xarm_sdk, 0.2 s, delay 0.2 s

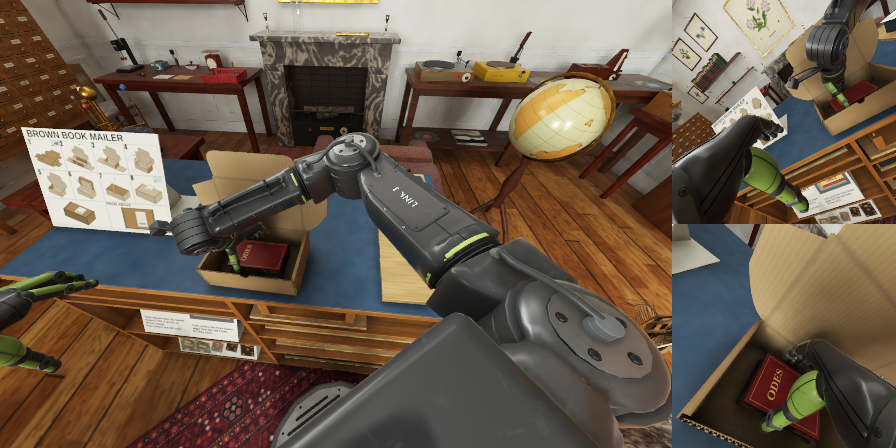R 520 -20 907, 2 -1 -100, 77 -63 2, 94, tips 15 -9 124, 21 99 126, 4 101 125, -13 103 122, -27 99 105. L 411 250 1032, 30 -16 -94, -81 49 -34, 96, tips 15 12 123, 21 -106 124, 4 -106 126, -13 -107 121, -28 -104 102. Base. Head -31 47. Camera 87 -35 1391, 58 -36 -73, -52 -85 0
right.set_servo_cartesian([519.8, -20.1, 906.6, 179.0, -0.3, 50.7])
right.set_gripper_position(830)
right.move_thumb(15.2, -8.8, 124.0)
right.move_index(20.9, 98.6, 126.1)
right.move_middle(4.1, 101.5, 125.3)
right.move_ring(-12.6, 102.8, 122.3)
right.move_little(-27.3, 99.5, 104.7)
left.set_servo_cartesian([411.1, 250.4, 1031.6, -160.2, 0.7, -120.9])
left.set_gripper_position(850)
left.move_thumb(15.3, 12.0, 123.1)
left.move_index(21.1, -105.5, 124.3)
left.move_middle(4.0, -105.8, 125.5)
left.move_ring(-12.6, -106.8, 121.5)
left.move_little(-27.8, -104.4, 102.2)
base.move(0.0, 0.0, 0.0)
head.move(-31.5, 46.9)

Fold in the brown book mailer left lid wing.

right.set_servo_cartesian([513.5, -21.3, 966.8, 178.5, -0.5, 56.2])
right.set_gripper_position(850)
right.move_thumb(15.2, -9.8, 124.0)
right.move_index(21.0, 103.8, 125.0)
right.move_middle(4.1, 104.5, 125.3)
right.move_ring(-12.6, 104.4, 121.3)
right.move_little(-28.3, 102.5, 103.7)
left.set_servo_cartesian([424.9, 247.9, 1018.6, -156.1, 0.7, -121.8])
left.move_thumb(15.1, 11.4, 123.4)
left.move_index(21.1, -105.7, 124.5)
left.move_middle(3.9, -106.0, 125.5)
left.move_ring(-12.5, -106.7, 121.4)
left.move_little(-28.1, -104.3, 102.0)
base.move(0.0, -0.1, 0.0)
